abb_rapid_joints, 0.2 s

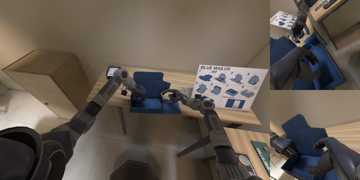R joints 51 34 -58 67 102 -60 -13, 552 -119 113, -13 91 -40, 98 18 9, 57, tips 15 11 124, 24 83 125, 6 83 125, -10 41 66, -21 39 60. L joints 18 46 -44 69 63 -84 -58, 530 49 83, -1 0 -100, -11 99 0, 23, tips 15 -28 124, 24 -65 125, 7 -66 125, -10 -40 69, -21 -39 59. Torso joints 626. Base. Camera 112 12 665, 65 11 -75, 16 -99 0
T_ROB_R: MoveAbsJ [51.0,34.1,-58.3,67.1,102.2,-59.5,-13.1], vmax, fine, tool0;
T_ROB_R: g_MoveTo 56.6;
T_ROB_R: Set_thumb [15.1,11.1,124.2];
T_ROB_R: Set_index [23.7,82.6,124.9];
T_ROB_R: Set_middle [6.2,82.8,125.0];
T_ROB_R: Set_ring [-9.6,40.6,66.1];
T_ROB_R: Set_little [-21.4,38.7,59.7];
T_ROB_L: MoveAbsJ [18.4,45.8,-44.3,68.7,62.6,-83.8,-58.1], vmax, fine, tool0;
T_ROB_L: g_MoveTo 23.0;
T_ROB_L: Set_thumb [14.8,-27.6,124.4];
T_ROB_L: Set_index [23.8,-65.2,125.3];
T_ROB_L: Set_middle [6.6,-66.0,125.3];
T_ROB_L: Set_ring [-10.3,-40.4,69.2];
T_ROB_L: Set_little [-21.2,-39.4,59.4];
Set_torso [626.5];
Set_base [0.0,0.0,0.0];

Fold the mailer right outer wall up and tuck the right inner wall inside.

T_ROB_R: MoveAbsJ [54.9,38.7,-62.2,69.9,97.2,-61.5,-11.0], vmax, fine, tool0;
T_ROB_R: g_MoveTo 62.9;
T_ROB_R: Set_thumb [15.1,7.1,124.2];
T_ROB_R: Set_index [23.7,86.6,124.9];
T_ROB_R: Set_middle [6.2,86.8,125.0];
T_ROB_R: Set_ring [-9.7,40.6,66.1];
T_ROB_R: Set_little [-21.2,38.7,59.8];
T_ROB_L: MoveAbsJ [17.2,44.3,-45.3,64.8,62.3,-79.4,-61.1], vmax, fine, tool0;
T_ROB_L: g_MoveTo 23.7;
T_ROB_L: Set_thumb [14.9,-27.4,124.4];
T_ROB_L: Set_index [23.7,-65.7,125.2];
T_ROB_L: Set_middle [6.6,-65.6,125.2];
T_ROB_L: Set_ring [-10.3,-40.4,67.6];
T_ROB_L: Set_little [-21.0,-39.4,59.5];
Set_base [0.1,0.1,0.0];
